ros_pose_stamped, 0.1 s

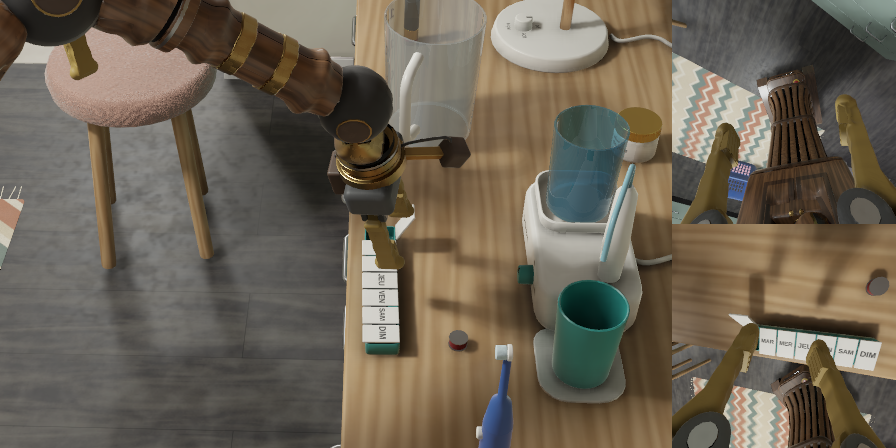R 608 -383 77, 28 0 -96, -79 -56 -23, 52. L 427 -44 238, 0 0 -100, 0 -100 0, 100. Camera -38 -989 907, 50 54 -68, 73 -68 -1
right_pose: {position: {x: 0.6078, y: -0.3830, z: 0.0768}, orientation: {x: -0.875, y: 0.462, z: -0.127, w: 0.065}}
right_gripper: {position: 0.0521}
left_pose: {position: {x: 0.4273, y: -0.0444, z: 0.2382}, orientation: {x: -1.000, y: 0.000, z: 0.000, w: 0.001}}
left_gripper: {position: 0.1000}

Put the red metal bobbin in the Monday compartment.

right_pose: {position: {x: 0.5985, y: -0.4212, z: 0.0822}, orientation: {x: -0.894, y: 0.410, z: -0.182, w: 0.013}}
right_gripper: {position: 0.0410}
left_pose: {position: {x: 0.4279, y: -0.0451, z: 0.2376}, orientation: {x: -1.000, y: -0.001, z: 0.000, w: 0.001}}
